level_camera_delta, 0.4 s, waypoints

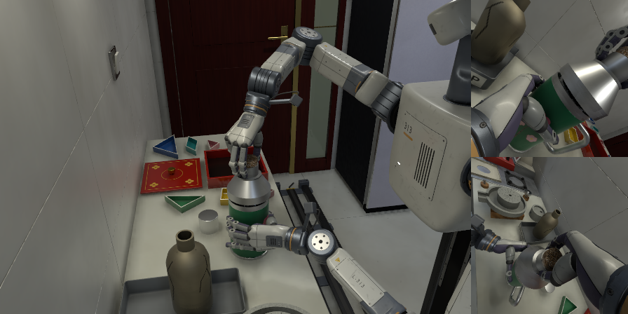R 15 494 845, 0 100 -5, -59 -4 -81, 42, tips 15 17 124, 23 74 125, 6 74 125, -10 43 56, -22 42 51. L 10 636 834, -42 9 90, 91 0 42, 96, tips -1 17 118, 21 -99 123, 3 -99 124, -14 -98 120, -30 -124 85. Base. Camera 750, -2 48 88, 100 4 0

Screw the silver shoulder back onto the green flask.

R498506499500500499485t502529492i498486497m500486496r500499501l501499501 L501501502498501499491t496473503i498522501m500521499r501521500l500499499 B500500500
